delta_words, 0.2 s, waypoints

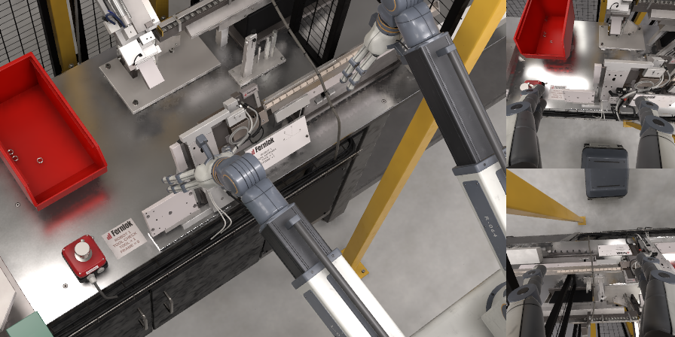R 392 1497 1004, 0 100 0, -81 0 -59, 126, tips 0 -75 146, 12 74 147, -12 74 147. L 24 1629 809, -34 82 46, 81 0 59, 126, tips 0 75 145, 12 -74 147, -12 -74 147. Camera 2743, 8 89 44, 100 -9 0

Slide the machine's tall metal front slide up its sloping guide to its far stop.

R right 0 L right 8 down 31 away 40 tipaway 6 tipleft 4
